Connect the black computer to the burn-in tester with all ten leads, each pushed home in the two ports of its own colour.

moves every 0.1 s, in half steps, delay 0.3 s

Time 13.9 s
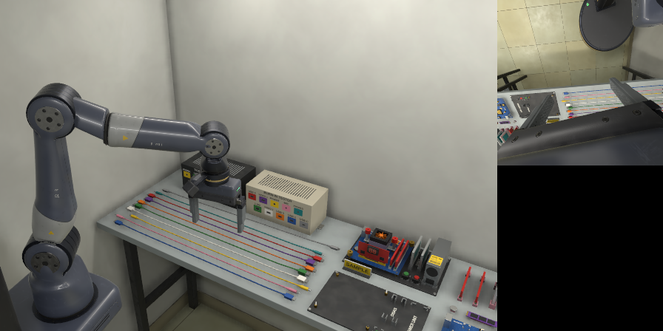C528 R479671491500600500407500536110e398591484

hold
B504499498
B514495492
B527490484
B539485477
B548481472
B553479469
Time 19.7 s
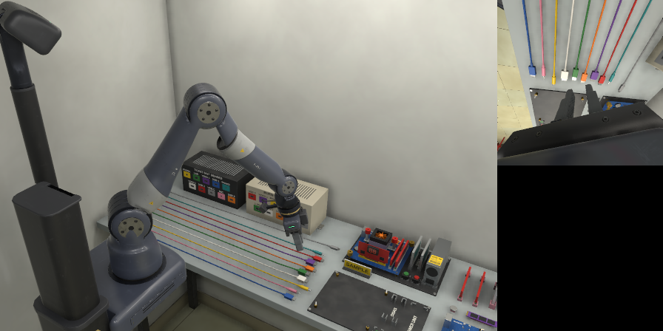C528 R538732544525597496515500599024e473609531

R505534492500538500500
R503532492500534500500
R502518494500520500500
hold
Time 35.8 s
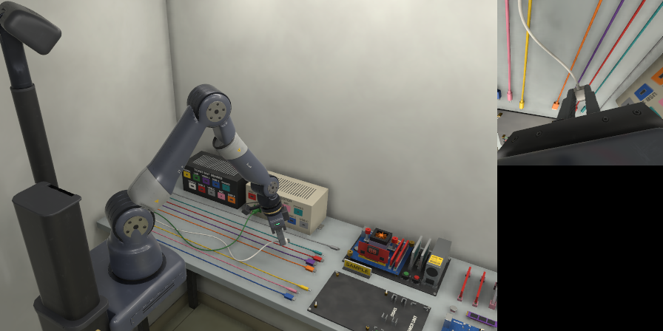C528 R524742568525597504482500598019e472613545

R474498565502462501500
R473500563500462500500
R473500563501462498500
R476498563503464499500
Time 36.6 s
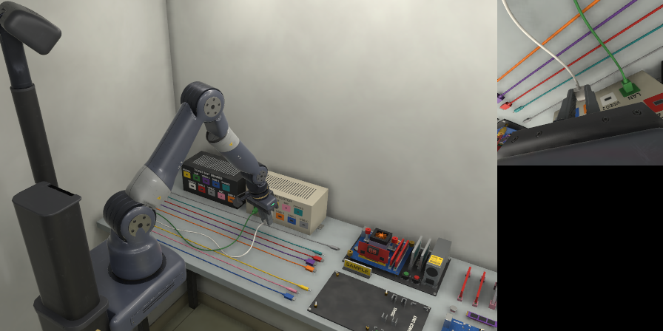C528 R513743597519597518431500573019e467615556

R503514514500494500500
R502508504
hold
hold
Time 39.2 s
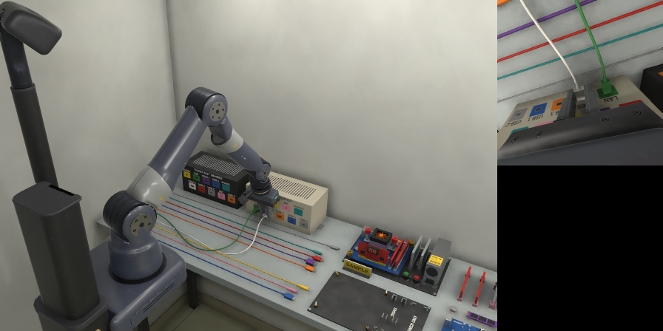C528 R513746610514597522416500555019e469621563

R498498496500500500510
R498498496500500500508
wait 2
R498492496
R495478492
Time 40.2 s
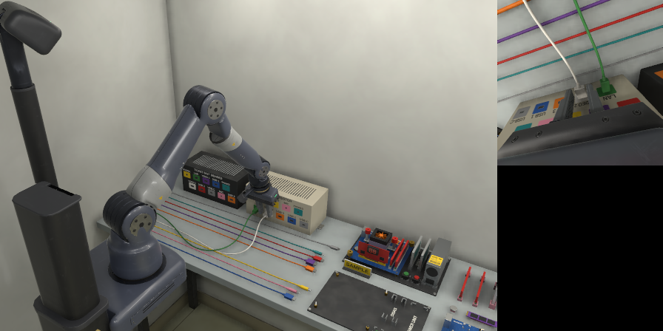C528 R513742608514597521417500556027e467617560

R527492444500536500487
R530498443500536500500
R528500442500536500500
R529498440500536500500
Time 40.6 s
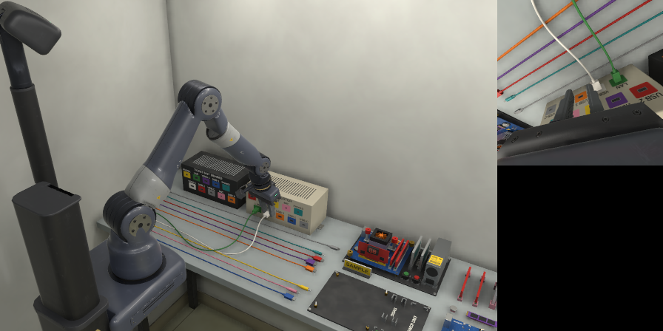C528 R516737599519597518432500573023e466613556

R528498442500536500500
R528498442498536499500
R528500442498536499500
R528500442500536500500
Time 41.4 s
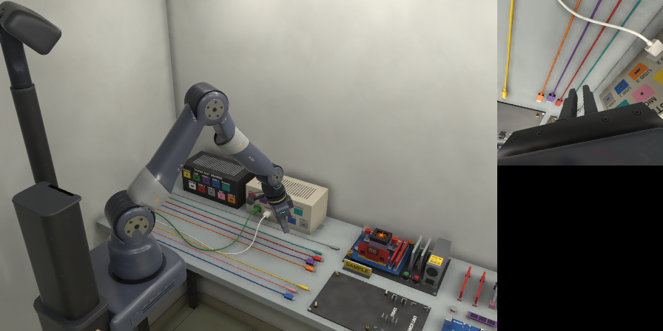C528 R530737573525597505483499599014e472612545

R528500442498536499500
R530502443500536500500
R530506443500536500500
R531510446500534500500
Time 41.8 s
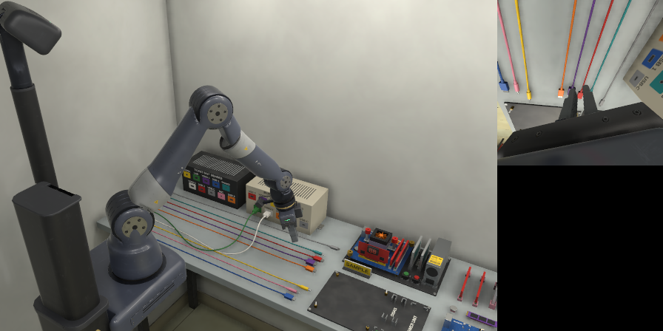C528 R537737560526597497511500599014e475613540

R527514455500534500500
R522520469498536499500
R514518483498528499500
hold
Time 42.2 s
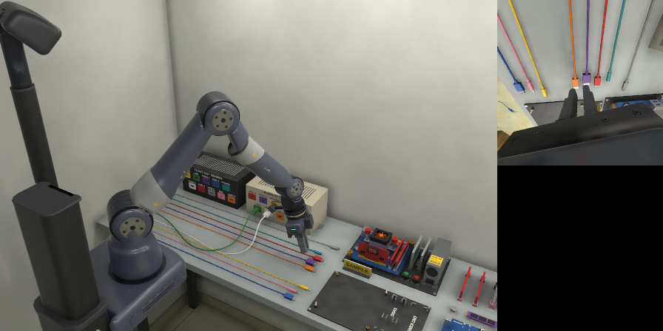C528 R544739549524597491537499593014e480616536

hold
R498498499500500500500
hold
R493506503500502500500
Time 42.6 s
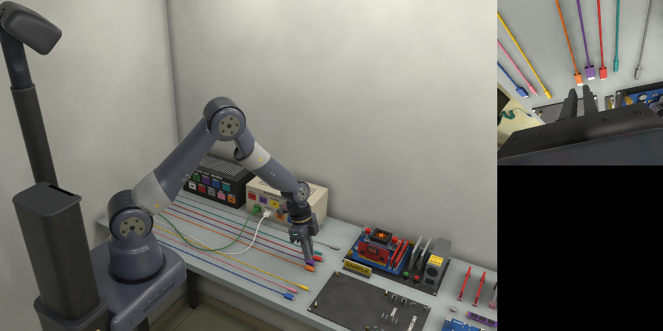C528 R546742547523597488548500588014e482619537

R485518509500506500500
R480526513500510500500
R478528512500510500500
R483526508500506500500
R491526503
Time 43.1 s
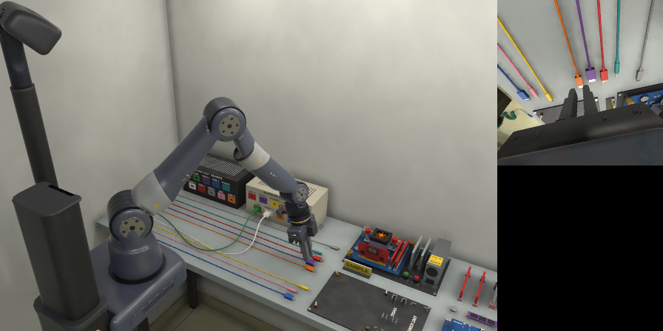C528 R544744548522597487550500586014e483620538

R497526501
R500520500
R498514499
R498508499
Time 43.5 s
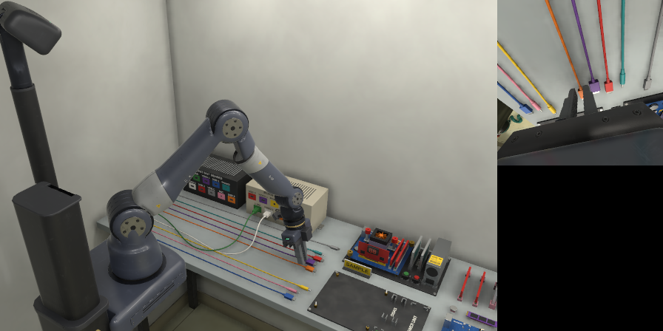C528 R541751550521597486555500584014e485624541

R498504499501502498507
R500502500
hold
hold
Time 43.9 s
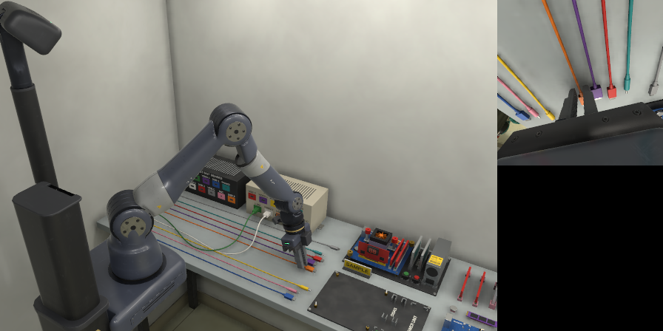C528 R541754550521597486555500584014e487625541

R502498497
R511498490
R519498486
R522500485
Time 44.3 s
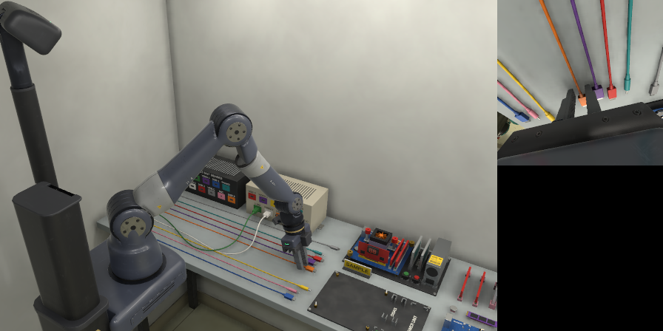C528 R541754550522597486555499583021e487626541

R515500488
R506502494
hold
hold
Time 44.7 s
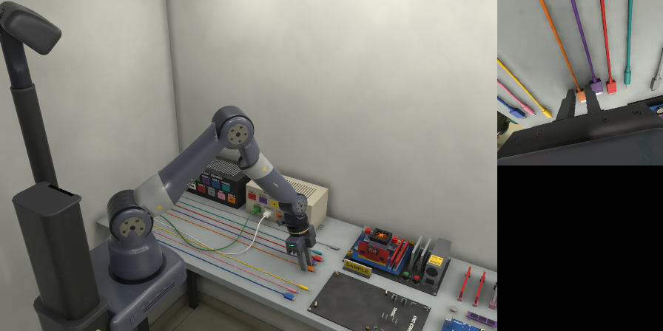C528 R545754547522597486555500583021e488627539

R500502500500500500479
hold
hold
hold
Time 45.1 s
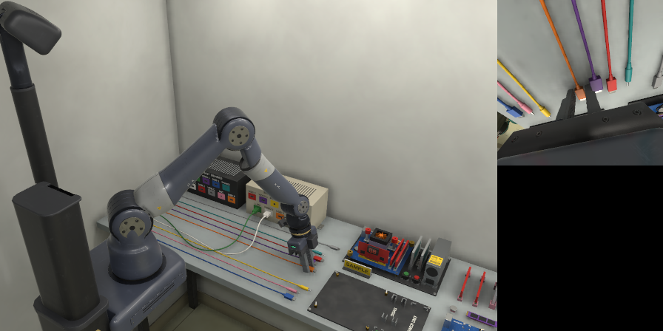C528 R546754547522597486555500583021e489627539

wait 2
R498488499
R497472501500496500500
R495460508500484500500
R491456518500470500500
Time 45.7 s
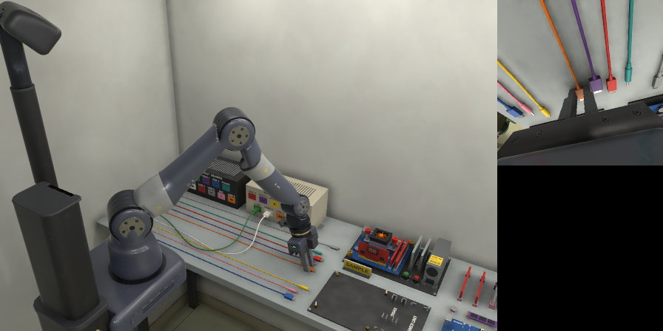C528 R546754547522597486555500583015e488627539

R484462528500464500500
R480472537500462500500
R477482542500462500500
R478490545500464500500
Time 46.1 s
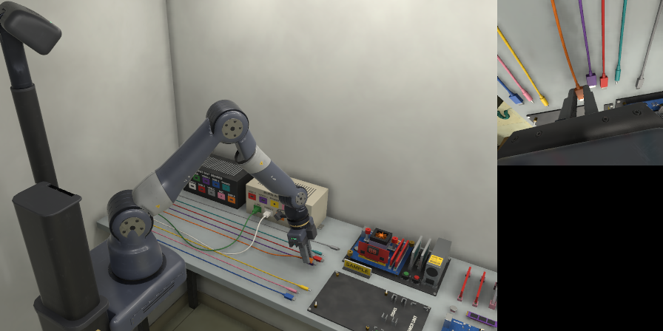C528 R544746549524597489541500591015e484622538

R477494547500464500500
R477498547500462500500
R475500546502462501500
R475500546502464501500
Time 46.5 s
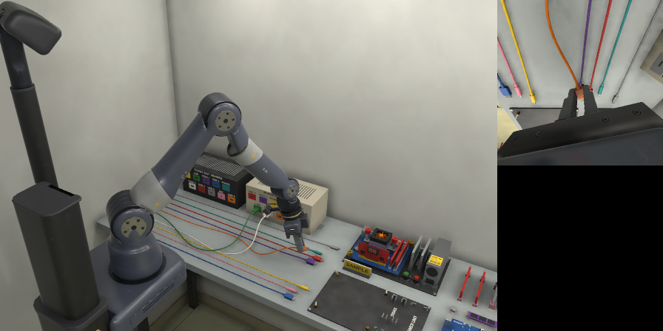C528 R539742560526597497511500599015e479617542

R477498547500464500500
R478498545500462500500
R477498547502462501500
R477498547502464501500
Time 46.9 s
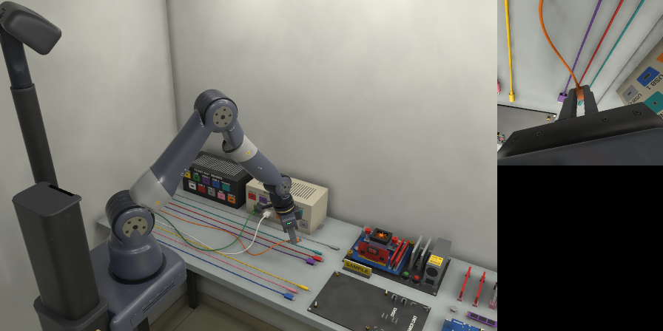C528 R534743569526597504486500599015e477616544

R477498547500462500500
R476500544500462500500
R475500546500464500500
R477498547501464498500
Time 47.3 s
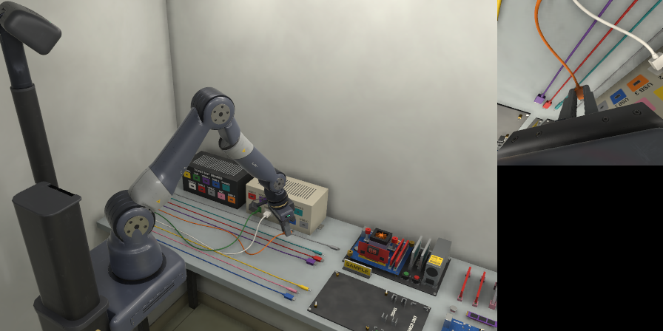C528 R529742580523597511458500591015e475616548

R477498547503462499500
R478502545502462501500
R485508545500462500500
R490512541500466500500
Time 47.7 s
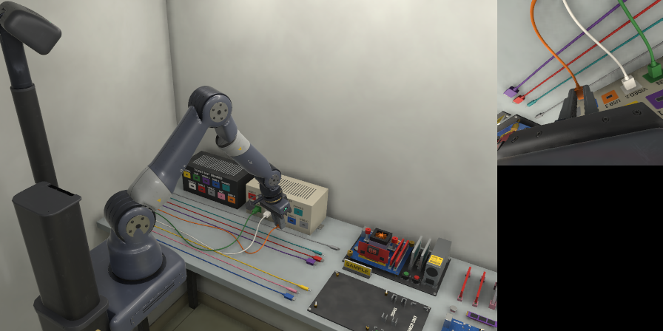C528 R523742591519597518432500573015e472617552

R497514529500478500500
R502512516
R502506504
hold
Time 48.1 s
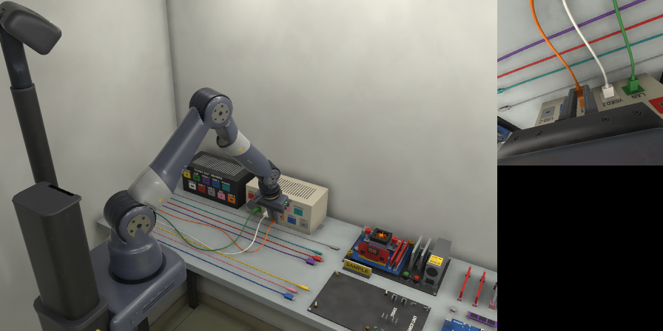C528 R521745600514597521417500556015e473619556

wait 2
R500498500
R502498504
R503498507
R503498507
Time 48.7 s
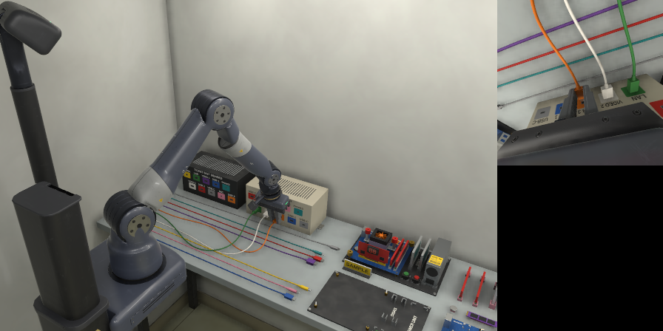C528 R522746601514597522416500554015e474621557

R505500508
R508498510
R510498514
R512498518
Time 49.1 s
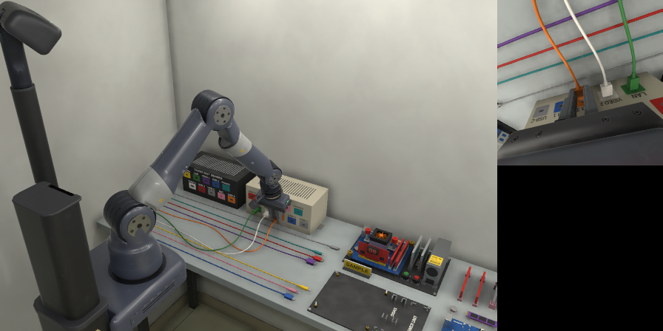C528 R522746602514597521416500555015e474622558

R514498519
R516498523
hold
hold
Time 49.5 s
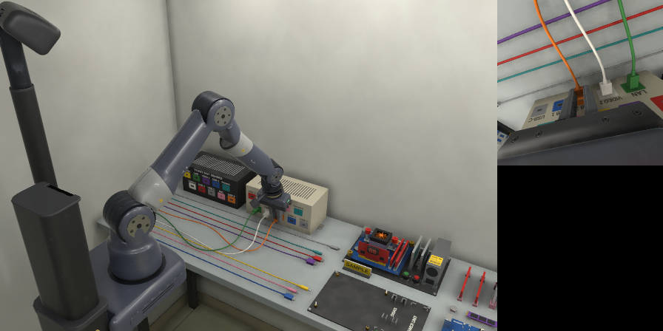C528 R523746603513597520416500555015e475623559

R508498510
R503498502
R501498498
R498498496
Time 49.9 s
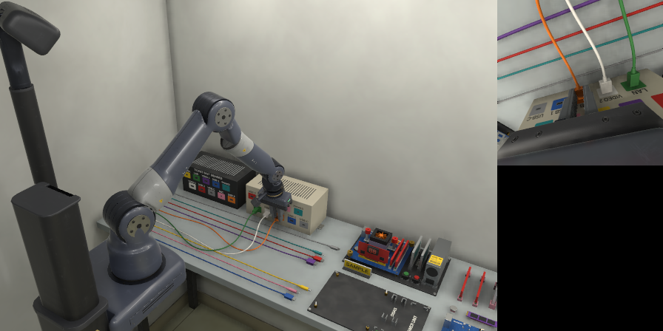C528 R523746604513597520416500554015e475623559

R498498496
hold
hold
R498498496500500500510
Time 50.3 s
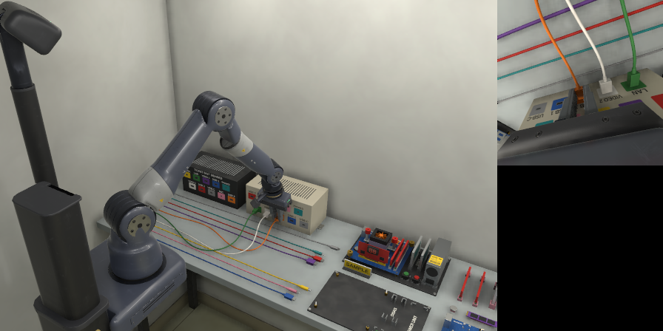C528 R523746604514597522416500554015e474622559

R498498496500500500508
hold
hold
R498492496
R495478492
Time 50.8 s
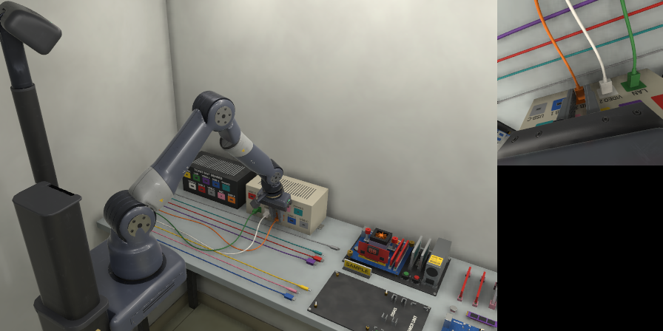C528 R523746604514597522416500554023e474622559

R493464478500510500500
R493458460500524500500
R493464441500534500500
R498482427500536500500
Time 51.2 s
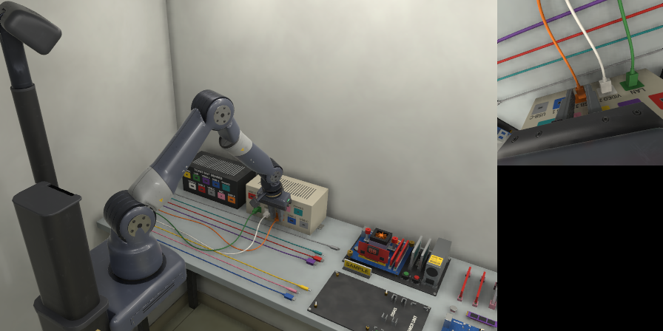C528 R523743602514597522417500555023e472619556

R499494421500538500500
R500498419500538500500
R500500419500538500500
R499500418499538502500
